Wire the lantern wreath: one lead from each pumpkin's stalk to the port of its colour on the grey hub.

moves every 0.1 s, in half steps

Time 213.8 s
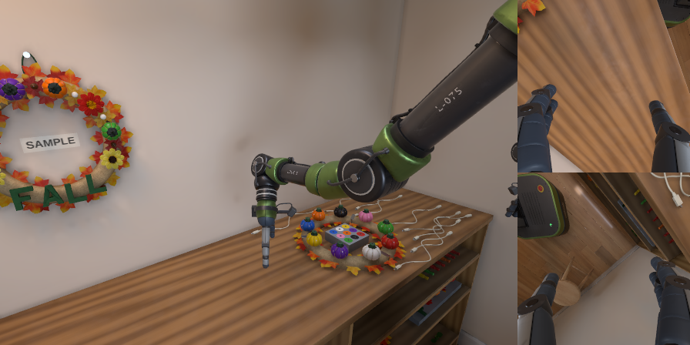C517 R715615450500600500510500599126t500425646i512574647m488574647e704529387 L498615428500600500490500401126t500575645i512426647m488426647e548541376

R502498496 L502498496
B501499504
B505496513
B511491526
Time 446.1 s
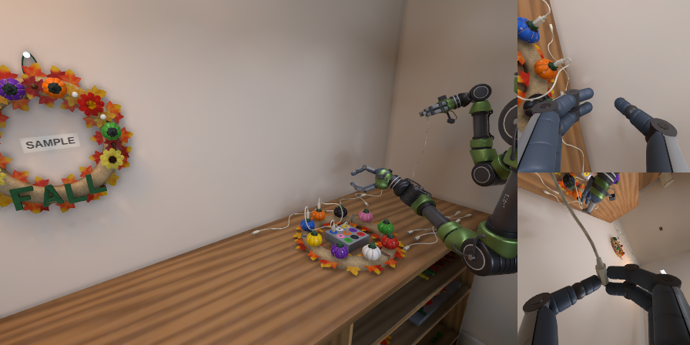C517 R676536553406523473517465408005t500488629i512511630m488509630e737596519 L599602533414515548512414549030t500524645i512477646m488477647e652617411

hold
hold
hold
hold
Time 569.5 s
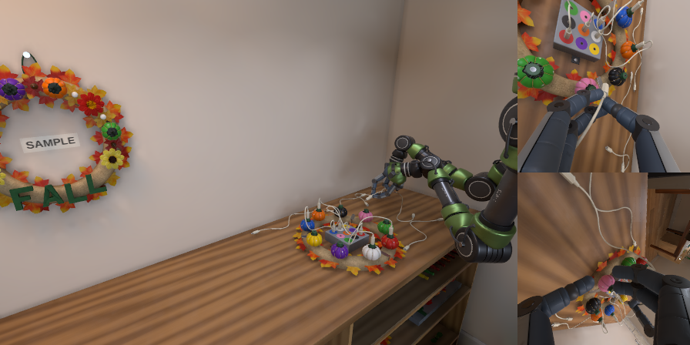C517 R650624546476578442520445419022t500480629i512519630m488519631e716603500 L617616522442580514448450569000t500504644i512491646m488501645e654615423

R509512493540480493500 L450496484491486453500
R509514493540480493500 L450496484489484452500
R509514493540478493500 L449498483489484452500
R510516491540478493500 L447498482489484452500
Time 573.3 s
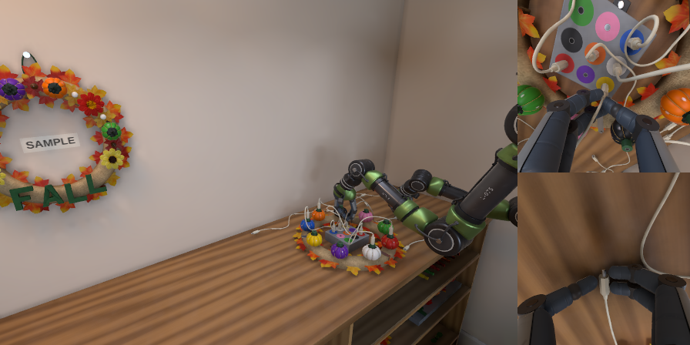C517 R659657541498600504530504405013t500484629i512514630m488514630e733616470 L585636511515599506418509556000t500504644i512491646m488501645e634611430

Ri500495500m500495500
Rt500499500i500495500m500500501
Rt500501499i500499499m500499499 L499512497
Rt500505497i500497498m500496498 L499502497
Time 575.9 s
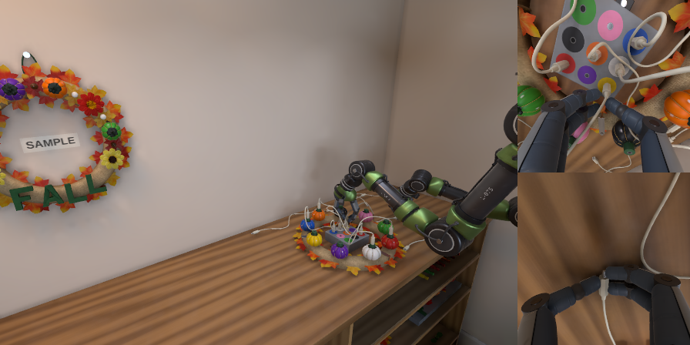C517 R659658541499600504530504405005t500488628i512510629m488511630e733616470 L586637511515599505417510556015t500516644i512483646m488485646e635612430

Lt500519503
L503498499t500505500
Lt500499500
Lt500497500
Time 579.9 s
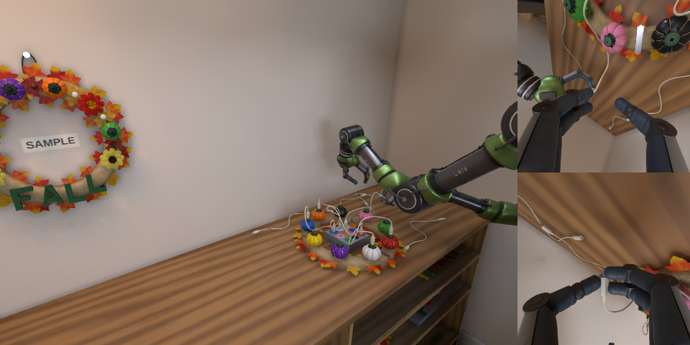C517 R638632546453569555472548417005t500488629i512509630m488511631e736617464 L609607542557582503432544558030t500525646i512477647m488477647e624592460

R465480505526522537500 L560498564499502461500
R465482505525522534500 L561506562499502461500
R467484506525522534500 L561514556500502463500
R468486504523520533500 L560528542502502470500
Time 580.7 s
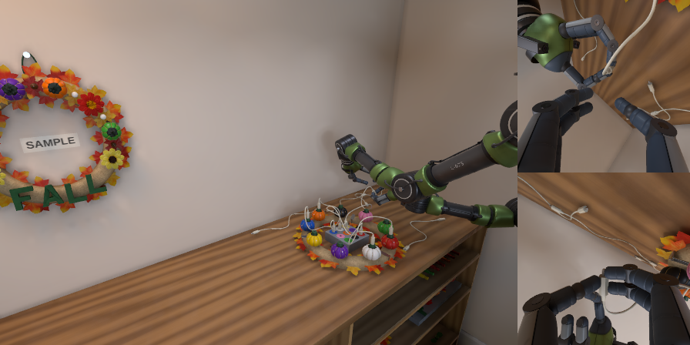C517 R629627548449540576443551435005t500488629i512509630m488511631e729616465 L625612555577563501448562559030t500525646i512477647m488477647e625586466

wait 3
Rt500509495m500490494
hold
R503498499
hold
hold
L502518475502502510500t500497499i500502499m500502499
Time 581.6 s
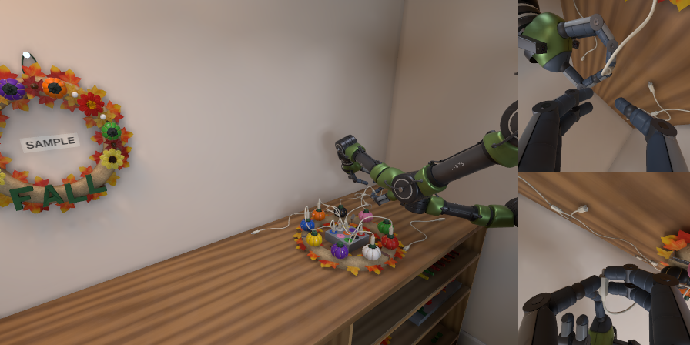C517 R629627549449540576443551435005t500488629i512509630m488511630e729616465 L625613555578563501449562559030t500525646i512477647m488477647e625586466

L503536456506502518500t500489497i500509498m500509498
L505540452505502519500t500497499i500502499m500502499
L506530466505502515500t500489497i500509498m500509498
L505516483t500502501i500499501m500499501
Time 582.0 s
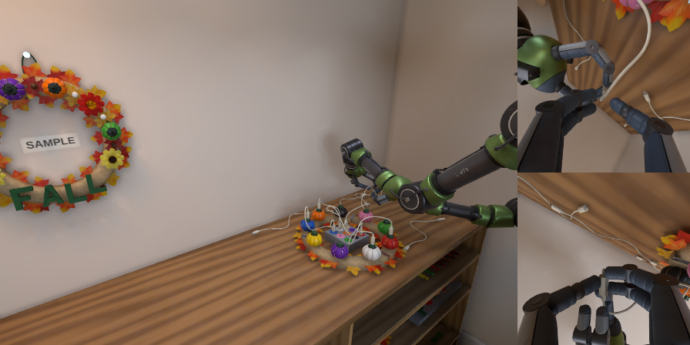C517 R629627548449540576443551435005t500488629i512509630m488511630e729616465 L625618549571570502444555561014t500515643i512484645m488484645e628593460

Lt500495498i500504499m500504499
Lt500505502i500497501m500496501
Lm500497501
hold
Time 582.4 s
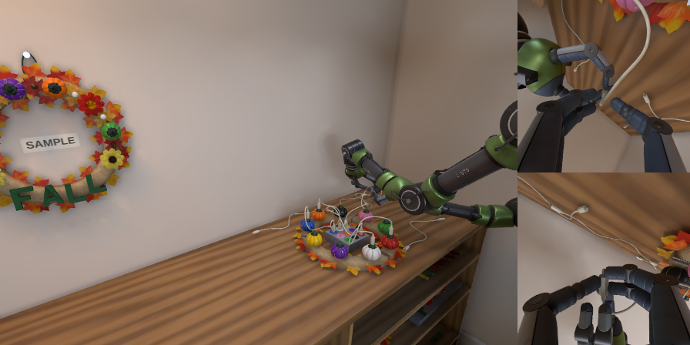C517 R629627549449540576443551435005t500488629i512509630m488511630e729616465 L625619548571571502443555562018t500518644i512483646m488483646e628594460

Li500498501
Ri500495498 Lt500497501i500502501m500503501
L501500498t500496500i500504500m500504500
L499500497t500495500i500505500m500505500
Lt500495500i500505500m500505500
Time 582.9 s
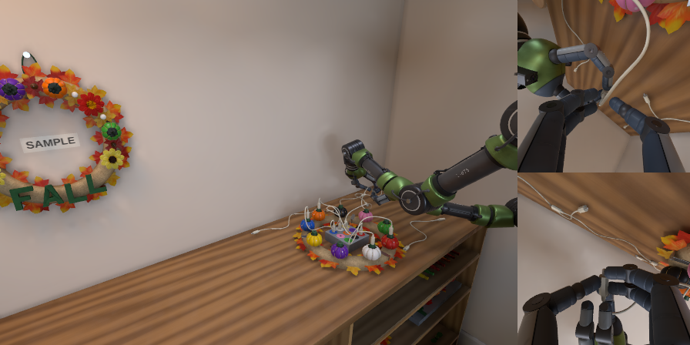C517 R629627549449540576443551435005t500488629i512510630m488511630e729616465 L625619548571571502443555562014t500516645i512484646m488485647e628594459

Lt500495500i500504500m500505500
Lt500495500i500505500m500505500
Lt500495500i500505500m500505500
Lt500495500i500505500m500505500
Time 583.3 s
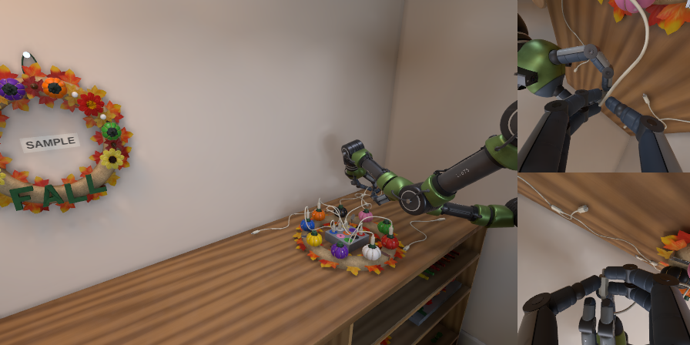C517 R629627549449540576443551435005t500488629i512510630m488511630e729616465 L625619548571571502443555562003t500510645i512490647m488490647e628594459

Lt500495500i500505500m500505500
Lt500499500i500501500m500501500
Lt500490495i500508496m500507496
Lt500481489i500516492m500513493
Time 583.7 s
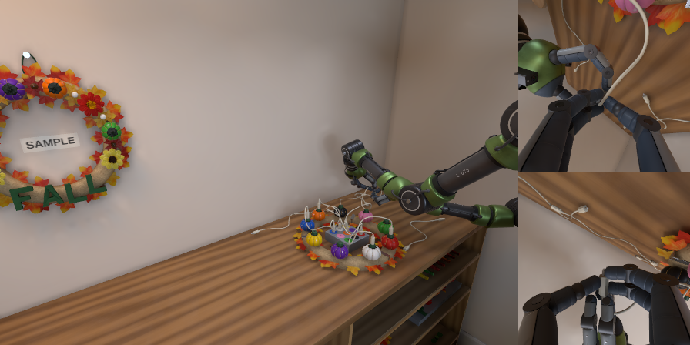C517 R629627549449540576443551435005t500488629i512510630m488511630e729616465 L625619548571571502443555562000t500507646i512491647m488495646e628594459

Lt500474483i500522488m500520489
Lt500475485i500522489m500516492
Lt500476485
hold
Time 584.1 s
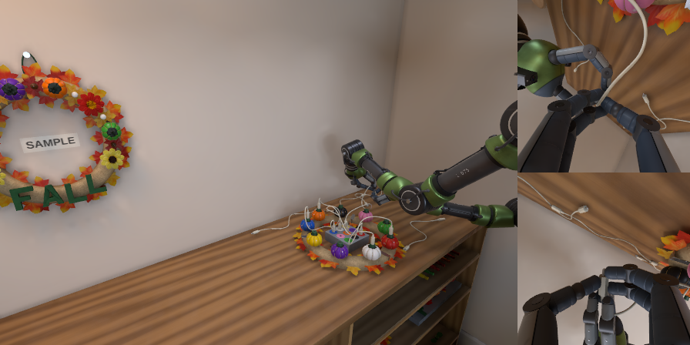C517 R629627548449540576443550435005t500488629i512510630m488511630e729616465 L625619548571571502443555562000t500505644i512492647m488501643e628594459

hold
L504498500t500480488i500519490m500510494
Lt500492495i500509495m500500499
L506498500t500507500i500497499m500488502
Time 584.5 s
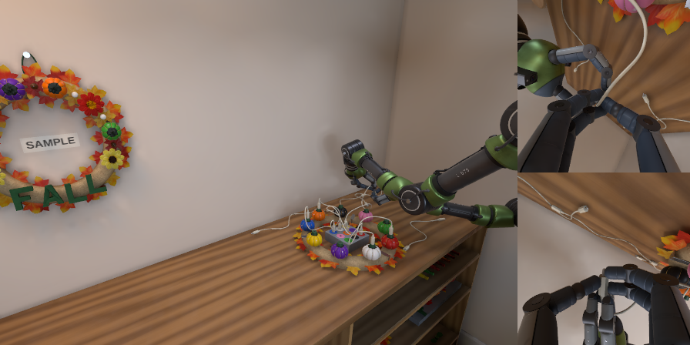C517 R629627549449540576443550435005t500488629i512510630m488511630e729616465 L625619548571571502443555562000t500505644i512492646m488499644e628594459

Lt500512502i500492500m500484503
Lt500513503i500491501
Lt500509502
Lt500503500i500498500
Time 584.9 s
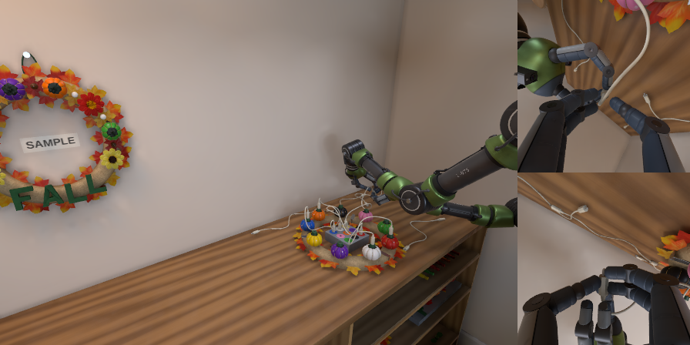C517 R629627549449540576443550435005t500488629i512510630m488511630e729616465 L626619549571571502443555562016t500517646i512484647m488485646e628594460

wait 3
L500498500t500496500i500505500m500505500
hold
Lt500496500m500505500
Lt500496500i500505500m500505500
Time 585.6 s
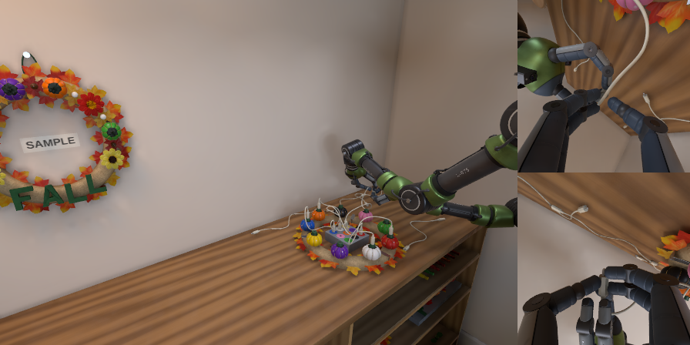C517 R629627549449540576443551435005t500488629i512510630m488511630e729616465 L625619549571571502443555562009t500514645i512488646m488488647e628594460

L501498498t500496500i500505500m500505500
Lt500496500i500502500m500505500
Lt500495500i500499500m500505500
Lt500496500
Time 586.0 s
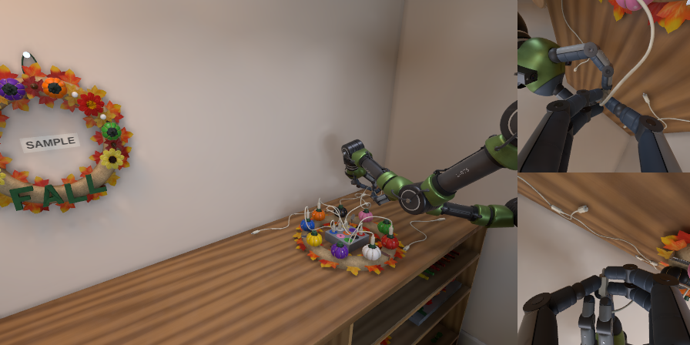C517 R629627549449540576443551435004t500489629i512510630m488510630e729616465 L625619549571571502443555562000t500509645i512490647m488494647e628594460

Lt500496498i500505498m500504498
Lt500488494i500513495m500510495
Lt500487493i500514495m500510495
Lt500490495i500511496m500507497
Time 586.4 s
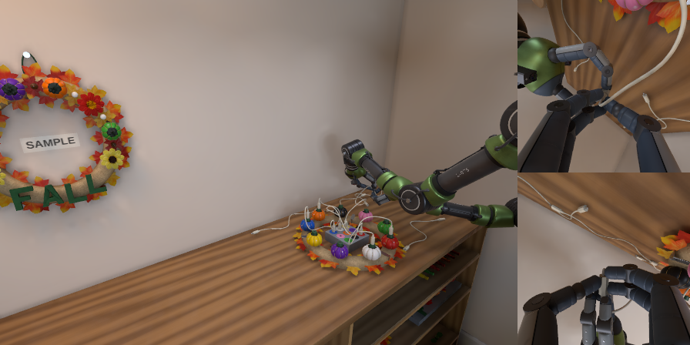C517 R629627549449540576443551435004t500489629i512510630m488510630e729616465 L625619549571571502443555562000t500506644i512491646m488499645e628594460

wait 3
Rt500505497i500497498m500495497
Rt500500501i500499500m500499500
Rt500498500i500502500m500501500
Rt500497500i500503500m500503500
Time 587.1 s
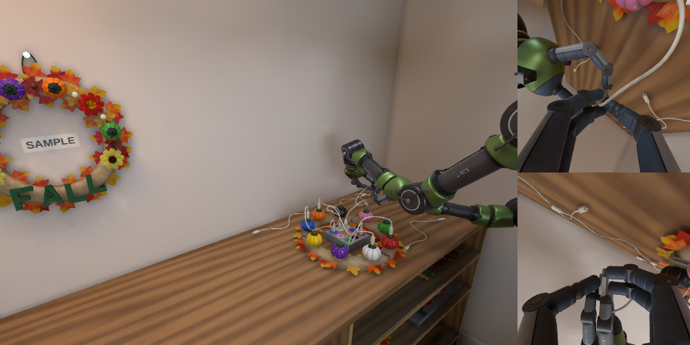C517 R629627548449540576443551435007t500487629i512511630m488512631e729616465 L625619549571571502443555562000t500506644i512491647m488499645e628594460

Rt500496499i500504500m500504499
Rt500493500i500508500m500507499
Rm500506500
hold
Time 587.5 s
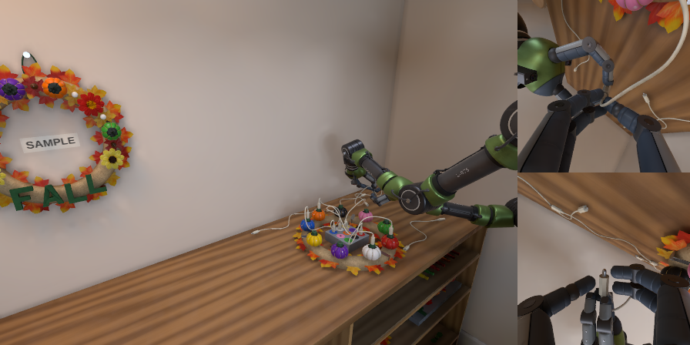C517 R629627549449540576443551435021t500480629i512518630m488518630e729616465 L625619549571571502443555562000t500506644i512492647m488499645e628594460

hold
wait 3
R514494493498502499500
R535486484496502500500
R547480485488506502500 L491494490501498503500
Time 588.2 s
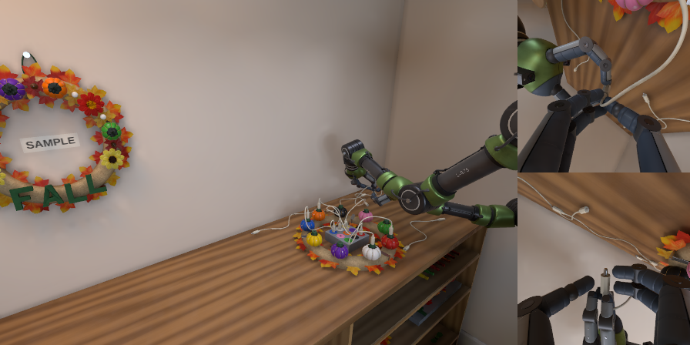C517 R631627548449541576443550435022t500480629i512519630m488519630e730616465 L625619549571571502443555562000t500506644i512492646m488499645e628594460

R543480496480512502500 L469484476501496507500
R528482510470518505500 L448476459501492513500
R516486518462522504500 L429472447501490518500
R510490524459522505500 L418472436500488520500
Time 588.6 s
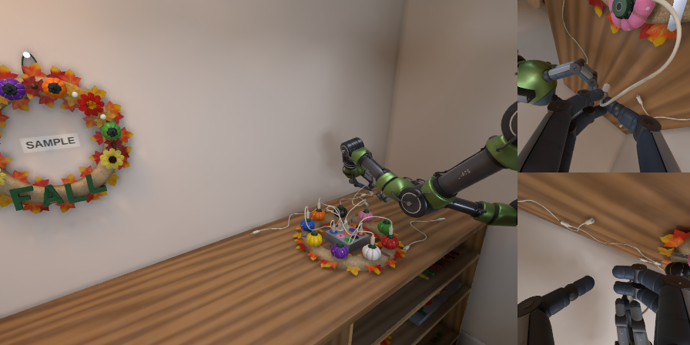C517 R636624548454550574437540434022t500480629i512519630m488519630e731616465 L619617544567574505438551560000t500506644i512492646m488499645e627595457

R504492526457522504500 L413472429500486522500
R504492526456522506500 L409474423499486523500
R504492528456524506500 L409474421496486524500t500489494i500511495m500507496
R504492528456524506500 L407476420496486524500t500488494i500512495
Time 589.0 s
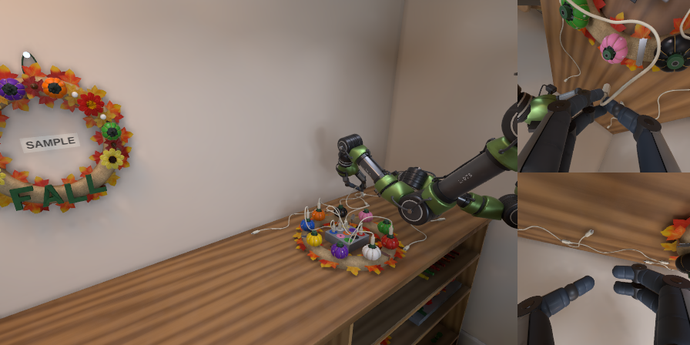C517 R637624553461565565428523435022t500480629i512519630m488519630e722614470 L604613533557582510428543555000t500506644i512492646m488499645e624599451

R501494529456524506500 L406476420494484524500t500485492i500515493m500509495
R500494530454524507500 L406478420493484523500t500483490i500517492m500511494
R500496530454524507500 L406480418493484523500t500482490m500512494
R501496533456524508500 L406482418491484522500t500480488i500519491m500513493
